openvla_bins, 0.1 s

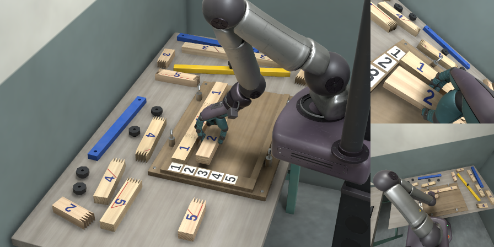R 81 46 1799, 2 81 59, -94 -18 28, 36, tips 15 20 124, 24 71 125, 6 71 125, -10 42 56, -22 42 51. Base. Camera 1148, -2 -81 -59

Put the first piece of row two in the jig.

128 128 128 128 128 128 55 128 128 128 128 128 128 128 128 128 128 128 128 128 128 128 128 128 128
